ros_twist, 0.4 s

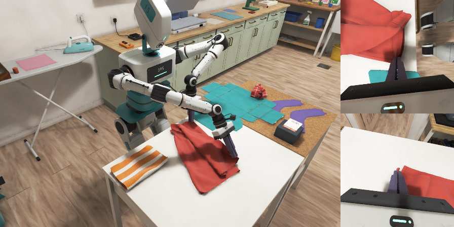R 713 -6 201, 65 -5 -76, -3 -100 3, 3. L 345 82 184, 18 -8 -98, -98 -1 -18, 3. Base. Camera 1058 -896 1099, -55 60 -59, 72 69 3

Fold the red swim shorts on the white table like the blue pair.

right_twist: {linear: {x: 0.008, y: -0.002, z: 0.118}, angular: {x: 0.04, y: -0.04, z: 0.00}}
right_gripper: {position: 0.006}
left_twist: {linear: {x: 0.000, y: 0.000, z: 0.000}, angular: {x: 0.00, y: 0.00, z: 0.00}}
left_gripper: {position: 0.000}
cmd_vel: {linear: {x: 0.000, y: 0.000}, angular: {z: 0.000}}
